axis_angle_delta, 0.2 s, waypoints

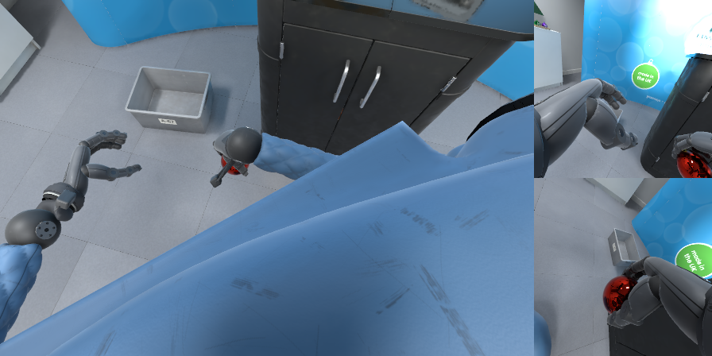R 418 -104 659, -12 -12 -99, 98 16 -14, 73, tips 17 4 124, 28 93 125, 6 94 125, -14 44 56. L 500 112 784, 11 -80 -59, -99 -1 -16, 62, tips 17 -7 123, 27 -86 125, 6 -86 125, -16 -87 121. Head -30 69. Camera 110 -27 1320, 31 -18 -93, -50 -87 0

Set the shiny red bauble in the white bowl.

right position: -0.1 0.1 2.1; rotation: 0.50 0.87 0.03 0.5; gripper: 5.8; thumb: -0.2 1.9 -0.1; index: 0.2 -0.8 0.1; middle: -0.1 -0.6 0.0; ring: 0.0 -0.1 0.0
left position: 0.0 0.0 2.0; rotation: 0.89 -0.46 -0.07 0.1; gripper: 6.2; thumb: 0.0 -0.1 0.0; index: 0.0 0.1 0.0; middle: 0.0 0.0 0.0; ring: 0.0 0.0 0.0
head: -0.1 -0.1
